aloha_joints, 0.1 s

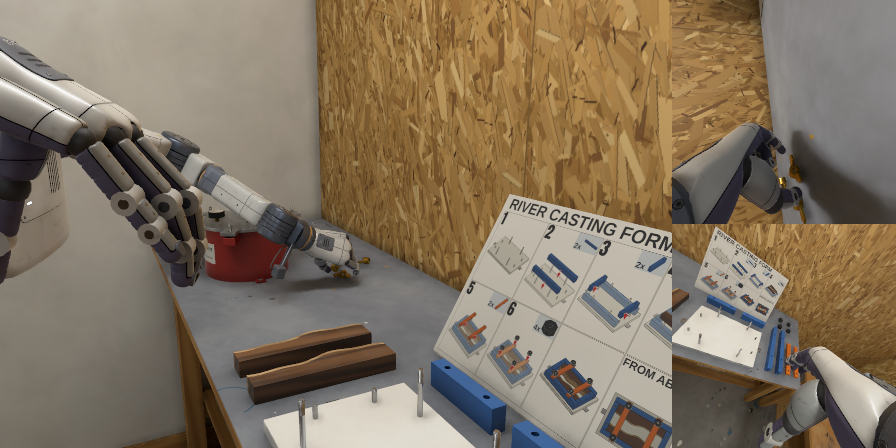R joints -37 71 81 123 89 -98 14, 344 -480 347, 0 0 -100, 100 0 0, 96, tips 15 -12 123, 21 106 124, 4 106 125, -13 107 122, -28 104 102. L joints 60 60 -89 97 5 -56 36, 614 414 26, 29 69 -67, -92 39 0, 35, tips 15 -13 124, 15 -81 125, 6 -43 74, -10 -40 66, -22 -39 60. Torso joints 696. Camera 457 -822 450, 11 96 -24, 99 -12 -2
[1.038, 1.040, -1.559, 1.689, 0.085, -0.971, 0.623, 0.36, 0.015, -0.013, 0.124, 0.015, -0.081, 0.125, 0.006, -0.043, 0.074, -0.010, -0.040, 0.066, -0.022, -0.039, 0.060, -0.646, 1.234, 1.413, 2.145, 1.552, -1.710, 0.243, 1.00, 0.015, -0.012, 0.123, 0.021, 0.106, 0.124, 0.004, 0.106, 0.125, -0.013, 0.107, 0.122, -0.028, 0.104, 0.102, 0.696]

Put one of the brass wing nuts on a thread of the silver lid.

[1.018, 1.029, -1.559, 1.654, 0.061, -0.945, 0.642, 0.34, 0.015, -0.013, 0.124, 0.015, -0.079, 0.125, 0.006, -0.043, 0.074, -0.010, -0.040, 0.066, -0.021, -0.039, 0.059, -0.645, 1.233, 1.413, 2.145, 1.552, -1.710, 0.242, 1.00, 0.015, -0.012, 0.123, 0.021, 0.106, 0.124, 0.004, 0.106, 0.125, -0.013, 0.107, 0.122, -0.028, 0.104, 0.102, 0.696]
